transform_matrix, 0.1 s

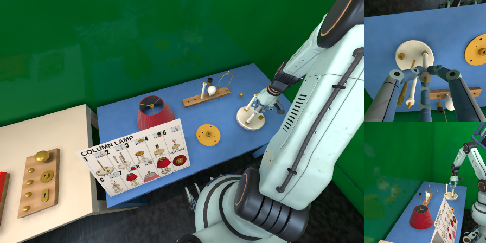R 310 -319 164, 0 1 -100, 54 84 1, 10, tips 0 -13 146, 11 6 146, -11 7 146. Base. Head -18 61. Camera 35 189 793, 46 -15 -87, -31 -95 0
matrix: -0.840 0.543 0.005 0.310 0.543 0.840 0.009 -0.319 0.001 0.010 -1.000 0.164; gripper: 0.010; thumb: 0.000 -0.013 0.146; index: 0.011 0.006 0.146; middle: -0.011 0.007 0.146
base: 0.000 0.000 0.000
head: -0.319 1.059

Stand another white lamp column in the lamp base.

matrix: -0.839 0.544 0.005 0.310 0.544 0.839 0.009 -0.319 0.000 0.010 -1.000 0.159; gripper: 0.000; thumb: 0.000 -0.002 0.141; index: -0.002 0.000 0.139; middle: 0.003 -0.002 0.138
head: -0.316 1.059
